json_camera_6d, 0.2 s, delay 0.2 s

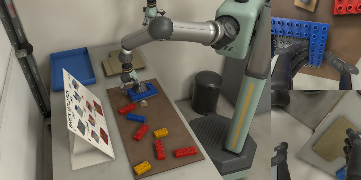R 108 -405 1592, 6 77 64, -52 57 -64, 126, tips 0 -75 145, 23 74 147, 0 74 147, -23 74 147. L -28 6 1410, 10 76 64, -89 35 -29, 29, tips 0 25 145, 23 -21 147, 0 -22 147, -23 -23 147. Base. Camera 938, -6 -77 -64
{"right": {"position": [0.108, -0.405, 1.592], "rotation": [0.850, 0.295, -0.436, -0.523, 0.566, -0.637], "gripper": 0.126, "thumb": [0.000, -0.075, 0.145], "index": [0.023, 0.074, 0.147], "middle": [0.000, 0.074, 0.147], "ring": [-0.023, 0.074, 0.147]}, "left": {"position": [-0.028, 0.006, 1.410], "rotation": [0.445, 0.540, -0.715, -0.890, 0.354, -0.287], "gripper": 0.029, "thumb": [0.000, 0.025, 0.145], "index": [0.023, -0.021, 0.147], "middle": [0.000, -0.022, 0.147], "ring": [-0.023, -0.023, 0.147]}, "base": [0.000, 0.000, 0.000]}

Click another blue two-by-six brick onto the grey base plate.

{"right": {"position": [0.108, -0.405, 1.592], "rotation": [0.850, 0.296, -0.435, -0.523, 0.565, -0.638], "gripper": 0.126, "thumb": [0.000, -0.075, 0.145], "index": [0.023, 0.074, 0.147], "middle": [0.000, 0.074, 0.147], "ring": [-0.023, 0.074, 0.147]}, "left": {"position": [-0.031, -0.005, 1.398], "rotation": [0.445, 0.539, -0.715, -0.890, 0.354, -0.287], "gripper": 0.045, "thumb": [0.000, 0.035, 0.144], "index": [0.023, -0.034, 0.146], "middle": [0.000, -0.032, 0.147], "ring": [-0.023, -0.031, 0.147]}, "base": [0.000, 0.000, 0.000]}
